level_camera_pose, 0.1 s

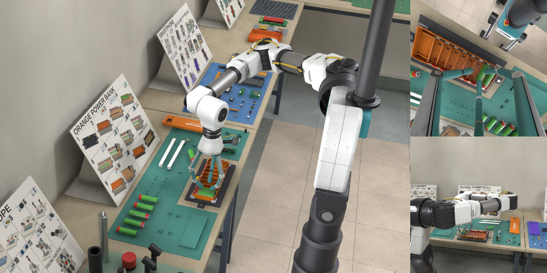R 78 1189 1520, 0 100 0, -30 0 -95, 30, tips 0 -22 199, 17 12 198, -17 12 198. Base. Camera 1227, 3 55 84, 100 -6 0
R519797630500600500470500405030t500500500i500500500m500500500 B500500500

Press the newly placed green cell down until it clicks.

R520800630500600500470500405033i503500501m497500501
